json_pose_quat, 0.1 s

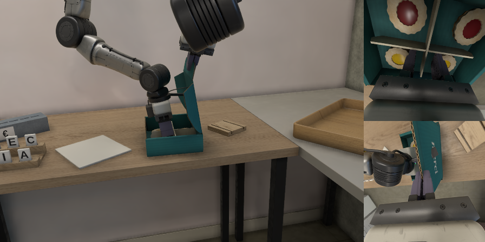R 237 -51 1047, -13 39 -91, 93 -26 -24, 2. L 164 -5 839, 14 -4 -99, -27 -96 0, 34. Base. Camera -139 -894 1181, 35 88 -32, 92 -39 -4
{"right": {"position": [0.237, -0.051, 1.047], "rotation": [0.200, -0.791, -0.575, -0.065], "gripper": 0.002}, "left": {"position": [0.164, -0.005, 0.839], "rotation": [0.011, 0.988, -0.135, 0.072], "gripper": 0.034}, "base": [0.000, 0.000, 0.000]}

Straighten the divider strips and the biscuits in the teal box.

{"right": {"position": [0.237, -0.051, 1.046], "rotation": [0.202, -0.791, -0.574, -0.064], "gripper": 0.000}, "left": {"position": [0.154, -0.003, 0.844]}}
